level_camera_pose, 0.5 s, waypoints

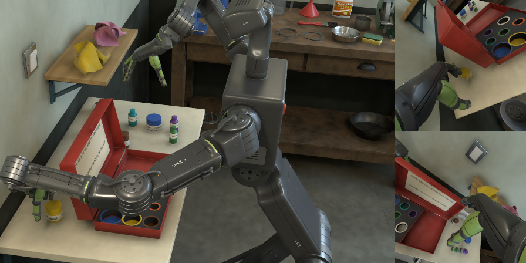R -124 771 1507, 0 100 0, -98 0 17, 96, tips 15 -12 123, 21 106 124, 4 106 125, -13 107 122, -28 104 102. L -382 1006 1177, -1 100 0, -9 0 -100, 74, tips 15 -2 124, 23 -91 125, 6 -91 125, -10 -40 66, -21 -39 59. Base. Camera 1965, 3 53 85, 100 -5 0
R469693627500600500402500517096t500500500i500500500m500500500r500500500l500500500 L404752544499600500491500400074t500500500i500500500m500500500r500500500l500500500 B500500500

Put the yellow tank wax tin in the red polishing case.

L405762564500600500487500401072t500499500i500501500
